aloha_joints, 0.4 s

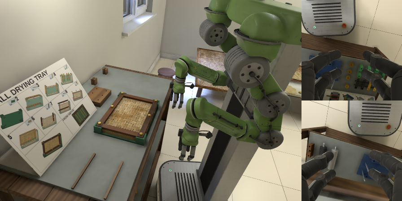R joints -4 -62 37 135 126 141 36, 194 -190 -1, 0 0 -100, -6 100 0, 59, tips 18 -38 147, 18 37 147, -18 38 147, -18 -38 147. L joints -4 -48 17 145 120 148 29, 191 190 -9, 0 0 -100, 7 100 0, 35, tips 19 25 146, 18 -25 147, -18 -25 147, -18 25 147. Torso joints 664. Base. Camera 410 785 665, -6 -83 -56, -100 0 10
[-0.063, -0.846, 0.288, 2.527, 2.093, 2.581, 0.513, 0.28, 0.019, 0.025, 0.146, 0.018, -0.025, 0.147, -0.018, -0.025, 0.147, -0.018, 0.025, 0.147, -0.063, -1.076, 0.639, 2.348, 2.193, 2.453, 0.621, 0.47, 0.018, -0.038, 0.147, 0.018, 0.037, 0.147, -0.018, 0.038, 0.147, -0.018, -0.038, 0.147, 0.664, 0.000, 0.000, 0.000]

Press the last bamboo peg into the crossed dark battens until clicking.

[-0.063, -0.845, 0.286, 2.528, 2.095, 2.579, 0.514, 0.28, 0.019, 0.025, 0.146, 0.018, -0.025, 0.147, -0.018, -0.026, 0.147, -0.018, 0.025, 0.146, -0.075, -1.060, 0.608, 2.346, 2.209, 2.426, 0.647, 0.47, 0.018, -0.038, 0.147, 0.018, 0.038, 0.147, -0.018, 0.038, 0.147, -0.018, -0.038, 0.147, 0.664, 0.000, 0.000, 0.000]
